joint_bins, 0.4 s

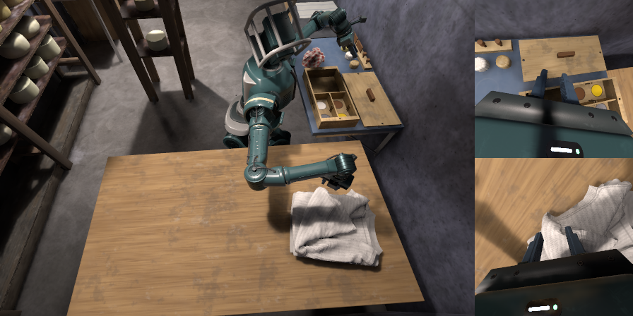R joints 120 84 -104 104 -77 99 -52, 387 -427 140, 5 13 -99, 96 -28 1, 44. L joints 102 62 -56 128 -95 105 61, 409 248 296, 65 0 -76, -1 -100 0, 26. Torso joints 275. Base. Camera 156 -938 1060, -16 50 -85, 96 27 -3

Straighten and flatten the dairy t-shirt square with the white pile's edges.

131 114 118 144 104 138 139 94 128 128 128 128 128 128 128 61 128 128 128 128
